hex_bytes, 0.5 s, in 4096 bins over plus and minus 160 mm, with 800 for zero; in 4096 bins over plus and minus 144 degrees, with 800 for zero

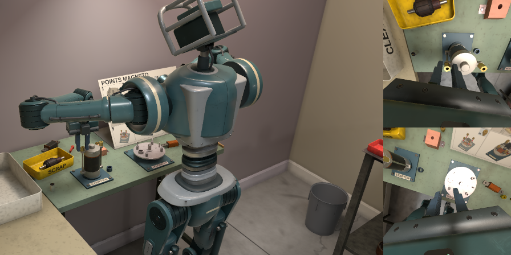R -85 883 1696, -28 96 10, 33 0 94, 30. L -322 921 1538, 0 100 0, 88 0 48, 22. Base. Camera 1891, 5 46 89, 99 -11 0

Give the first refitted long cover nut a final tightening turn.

800800800800800800BA3800800800800800800FFC800800800
